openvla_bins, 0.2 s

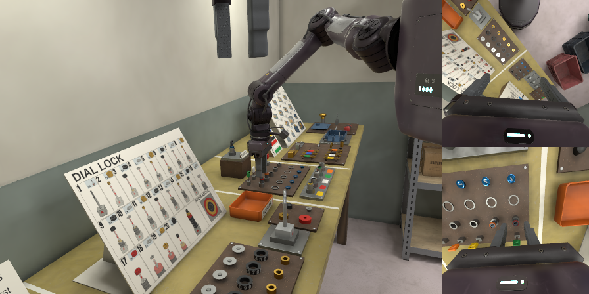R 145 89 1173, 6 96 27, -44 27 -86, 36. L 24 -129 430, 6 96 27, 31 24 -92, 110. Base. Camera 471, -6 -96 -27

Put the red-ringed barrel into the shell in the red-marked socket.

128 128 128 128 128 128 84 128 128 128 128 128 128 255 128 128 128
